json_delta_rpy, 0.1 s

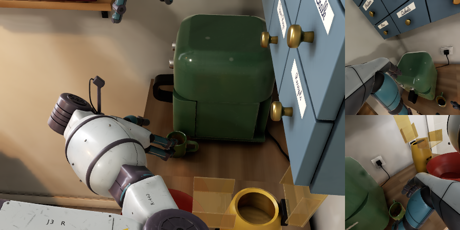R 649 -169 119, 78 15 -61, 9 -99 -12, 84, tips 21 5 153, 30 110 154, 6 110 154. L 689 -83 451, 0 0 -100, -100 0 0, 119, tips 21 13 152, 30 -130 154, 6 -130 154. Camera 217 -758 879, 46 56 -69, 77 -64 -1

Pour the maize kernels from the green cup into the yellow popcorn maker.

{"right": {"position": {"x": 0.2, "y": -0.6, "z": -6.8}, "rotation": {"roll": -1.8, "pitch": -1.9, "yaw": -0.8}}}
